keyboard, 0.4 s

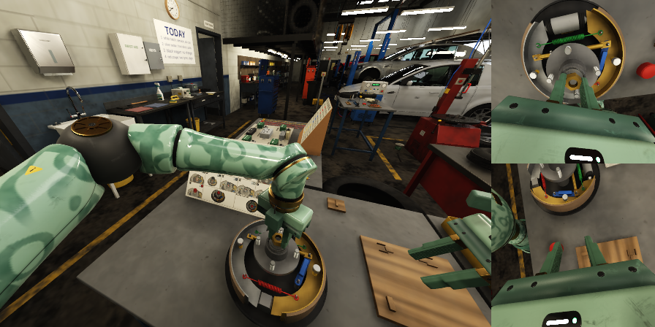R 341 328 168, -53 82 20, 36 0 93, 44. L 82 369 258, 0 100 0, 72 0 -69, 26. Base. Head 0 31. Camera 1397, 0 51 86, 100 0 0

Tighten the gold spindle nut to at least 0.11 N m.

L> e2 x6
